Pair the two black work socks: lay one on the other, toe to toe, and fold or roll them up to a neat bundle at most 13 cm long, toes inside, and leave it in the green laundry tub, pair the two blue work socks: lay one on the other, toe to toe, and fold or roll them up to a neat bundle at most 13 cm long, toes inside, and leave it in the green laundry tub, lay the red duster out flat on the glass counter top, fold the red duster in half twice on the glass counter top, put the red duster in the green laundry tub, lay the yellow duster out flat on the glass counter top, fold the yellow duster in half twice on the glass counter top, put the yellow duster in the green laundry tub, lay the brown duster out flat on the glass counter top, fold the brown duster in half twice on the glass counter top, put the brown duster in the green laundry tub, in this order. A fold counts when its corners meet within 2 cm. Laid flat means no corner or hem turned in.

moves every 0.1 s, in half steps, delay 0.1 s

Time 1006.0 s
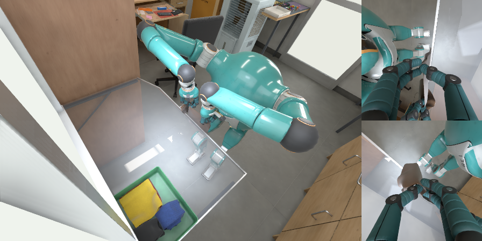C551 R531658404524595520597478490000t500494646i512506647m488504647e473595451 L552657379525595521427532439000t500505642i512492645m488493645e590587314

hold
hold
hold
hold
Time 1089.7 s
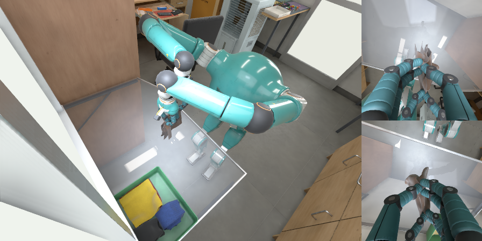C551 R514645388502600497586497449000t500493646i512505646m488504647e475588453 L504647366507599510414501551000t500506646i512494646m488495647e568593332

R507486521503466494500 L535488513501464493500
R507486521501466493500 L535488513501466493500
R507486521501466493500e499500518 L538488513501466493500
R509488520501466493500e500498514 L538490515500466492500
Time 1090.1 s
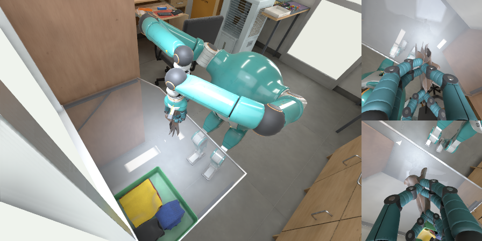C551 R516642393507600500596493473000t500493646i512504646m488504646e475589456 L512644369508599513404505526000t500506646i512494646m488495646e573589328

R510492518501466490500e500500514 L538492518501466490500
R509496520501466490500e497508511 L540496520503466489500
R511498520501466490500e496510510 L541498521503466489500
R511498520503466489500 L541498524500466489500
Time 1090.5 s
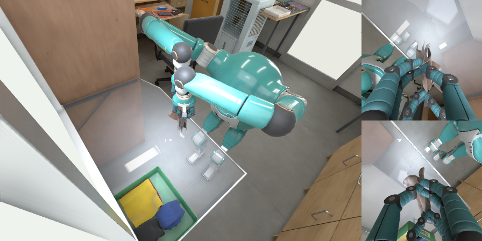C551 R518640397513599503599487499000t500493646i512504646m488504646e474590459 L521643373511598517401511501000t500506646i512494646m488495646e578585325

R511500520501466487500 L543500525500466489500
R513500518501466487500 L543498525501466487500
R514502517501466487500 L540498525500466486500e517478500
R513502516500466489500 L540498525499466487500
